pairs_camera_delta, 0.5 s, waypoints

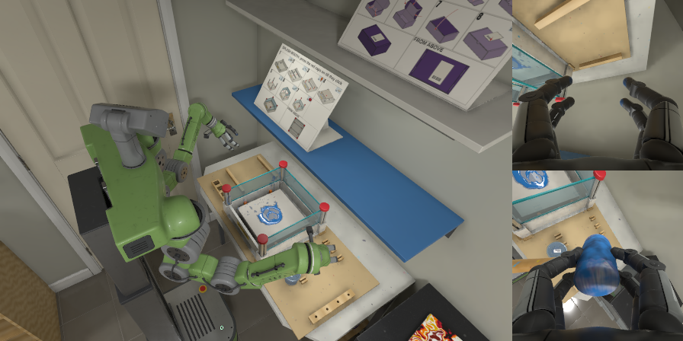R 217 288 1032, 35 23 91, 93 -22 -30, 36, tips 20 -27 146, 18 26 145, -18 25 145, -18 -28 146. L -116 -155 1596, 64 50 58, -11 -69 72, 74, tips 19 45 147, 18 -45 147, -18 -45 147, -18 45 147. Base. Camera 1240, 0 -71 -70

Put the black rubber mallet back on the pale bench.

R: position x=-2 y=+0 z=-3 rotation rx=+0.1 ry=+0.0 rz=+0.1 grip=-15 thumb thumb_x=-2 thumb_y=+25 thumb_z=-9 index index_x=+2 index_y=-34 index_z=-14 middle middle_x=+2 middle_y=-34 middle_z=-15 ring ring_x=+2 ring_y=+38 ring_z=-17 | L: position x=-2 y=+0 z=-2 rotation rx=+0.0 ry=+0.1 rz=-0.1 grip=+1 thumb thumb_x=+0 thumb_y=+1 thumb_z=+0 index index_x=+0 index_y=+0 index_z=+0 middle middle_x=+0 middle_y=-1 middle_z=+0 | base forward=+70 left=-24 turn_left=+0.2
